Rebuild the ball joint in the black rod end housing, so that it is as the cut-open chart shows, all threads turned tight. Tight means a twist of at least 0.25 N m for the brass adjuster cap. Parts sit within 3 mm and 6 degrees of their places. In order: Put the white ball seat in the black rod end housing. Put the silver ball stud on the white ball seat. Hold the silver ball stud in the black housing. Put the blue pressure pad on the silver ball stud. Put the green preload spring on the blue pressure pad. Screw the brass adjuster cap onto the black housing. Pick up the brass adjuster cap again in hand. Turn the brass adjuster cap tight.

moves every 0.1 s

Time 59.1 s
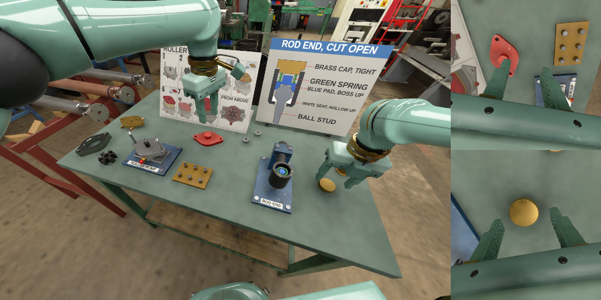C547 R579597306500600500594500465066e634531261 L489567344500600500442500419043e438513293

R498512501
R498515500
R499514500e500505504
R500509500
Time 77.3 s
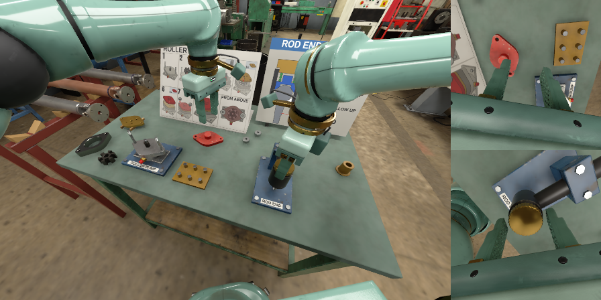C547 R537575304500600500550500587056e608512292 L489566344500600500442500419043e438513293

R500499499500455500500e500501500
R500500499500468500500
R500499500500483500500
R500500500500494500500
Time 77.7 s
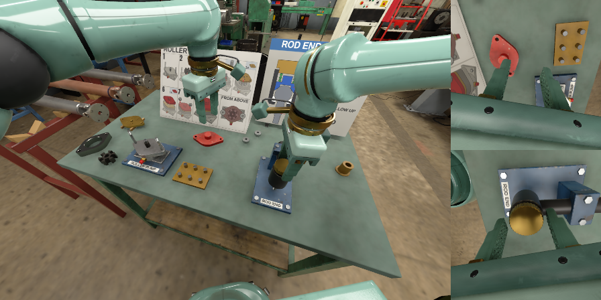C547 R537575304500600500512500599056e608513292 L489567344500600500442500419043e438513293

hold
R500499499500500500477
hold
hold
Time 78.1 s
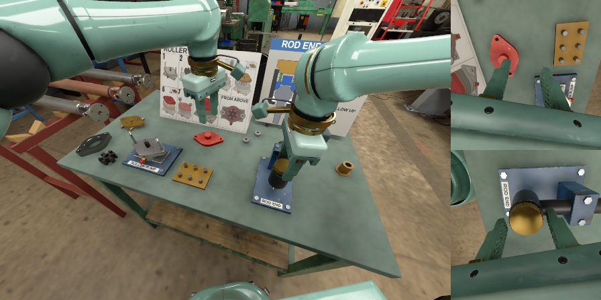C547 R537575304500600500512500599056e608513292 L489567344500600500442500419043e438513293

hold
hold
R500500499
R500500499500504500500
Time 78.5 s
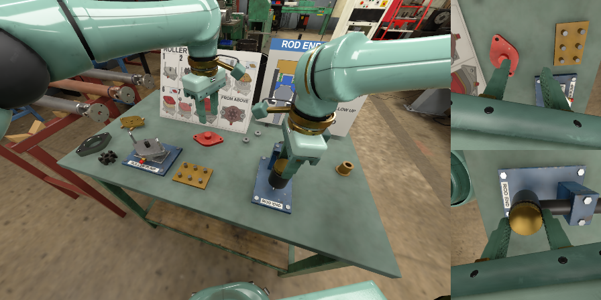C547 R537575304500600500513500599046e608513292 L489567344500600500442500419043e438513293

R500500499500522500500
R500500499500542500500
R500500499500553500500e497485495
R500500499500556500500
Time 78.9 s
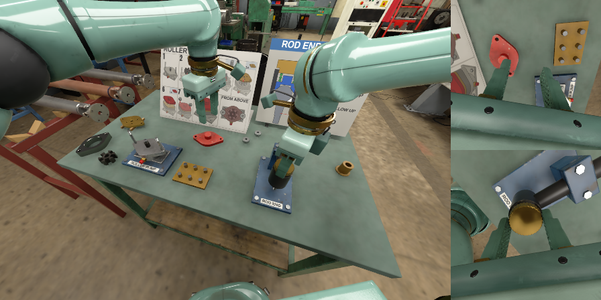C547 R537575304500600500566500575046e607509291 L490567344500600500442500419043e438513293

R500500499500556500500
R500500499500556501500e495485494
R500500500500555501500
R500500500500555501500
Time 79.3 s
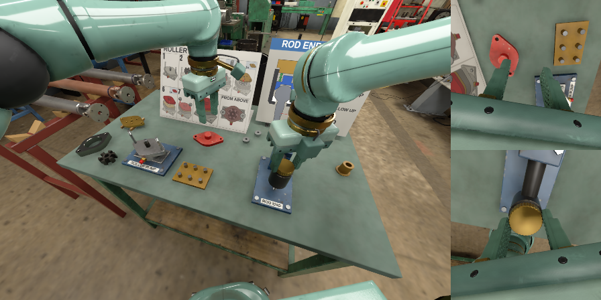C547 R537575304500600500600500505046e605501288 L489567344500600500442500419043e438513293

R500500500500555501500
R500500500500556501500e494485493
R501500500500556501500e497493496
R501500500500556501500e500499499
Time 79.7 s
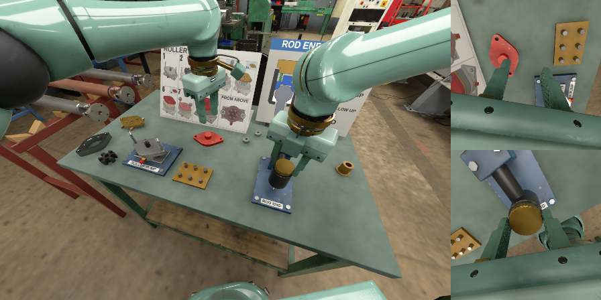C547 R537575304500600499573499432046e602495286 L490567344500600500442500419043e438513293

R501500500501555501500e501501499
R501500499501555501500e500500499
R501500499501556501500e500502500
R501500499501556501500e502502500
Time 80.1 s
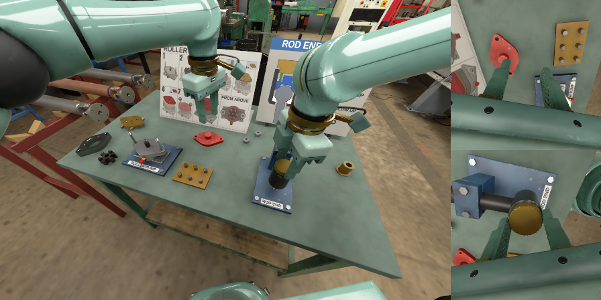C547 R537575304500600499502499400046e602495285 L490567344500600500442500419043e438512293

R501500499501555501500e502502500
R501500499501555500500e501501500
R501500499500556500500e499499500
R501500499500556500500e499498499
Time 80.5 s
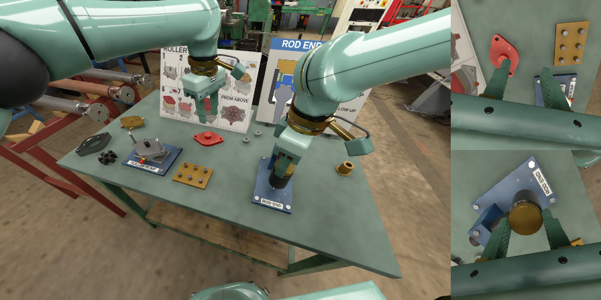C547 R537576304500600500429500429046e602495285 L490567344500600500442500419043e438513293

R501501499500555500500e500500500
R501501499500555500500e502503501
R501501498500556500500e502502501
R501501498500556501500e501501500
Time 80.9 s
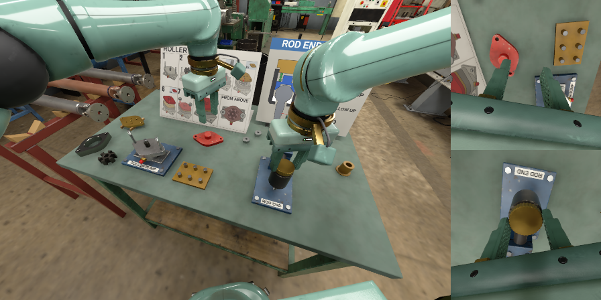C547 R537575304500600500400500501046e602495285 L490566344500600500442500419043e438513293

R501501498500555501500e500499499
R500501498500555501500e501501500
R500501498500556501500e499496498
R500501498500554501500
